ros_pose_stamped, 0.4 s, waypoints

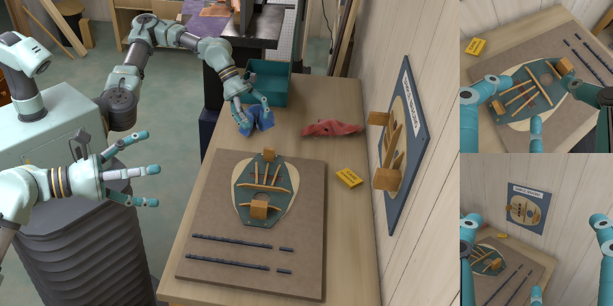R 408 69 460, 46 88 -7, 82 -46 -33, 142, tips 0 -82 147, 71 41 147, -71 41 147. L 251 552 249, 70 -6 -71, 36 -83 43, 71, tips 0 43 146, 38 -22 147, -37 -22 146. Base. Camera 962 -255 1033, -54 54 -65, 71 71 0
right_pose: {position: {x: 0.4080, y: 0.0695, z: 0.4604}, orientation: {x: -0.681, y: -0.268, z: -0.514, w: 0.447}}
right_gripper: {position: 0.1421}
right_thumb: {thumb_x: 0.0000, thumb_y: -0.0818, thumb_z: 0.1467}
right_index: {index_x: 0.0707, index_y: 0.0408, index_z: 0.1467}
right_middle: {middle_x: -0.0707, middle_y: 0.0408, middle_z: 0.1467}
left_pose: {position: {x: 0.2511, y: 0.5518, z: 0.2491}, orientation: {x: 0.887, y: 0.260, z: 0.355, w: 0.139}}
left_gripper: {position: 0.0707}
left_thumb: {thumb_x: 0.0000, thumb_y: 0.0434, thumb_z: 0.1465}
left_index: {index_x: 0.0377, index_y: -0.0219, index_z: 0.1469}
left_middle: {middle_x: -0.0370, middle_y: -0.0221, middle_z: 0.1461}
base: {forward: 0.0000, left: 0.0000, turn_left: 0.000}

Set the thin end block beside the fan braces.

right_pose: {position: {x: 0.4080, y: 0.0692, z: 0.4604}, orientation: {x: -0.682, y: -0.268, z: -0.514, w: 0.447}}
left_pose: {position: {x: 0.2520, y: 0.5481, z: 0.2508}, orientation: {x: 0.887, y: 0.260, z: 0.353, w: 0.145}}
left_gripper: {position: 0.0709}
left_thumb: {thumb_x: 0.0000, thumb_y: 0.0435, thumb_z: 0.1464}
left_index: {index_x: 0.0377, index_y: -0.0218, index_z: 0.1470}
left_middle: {middle_x: -0.0369, middle_y: -0.0217, middle_z: 0.1461}
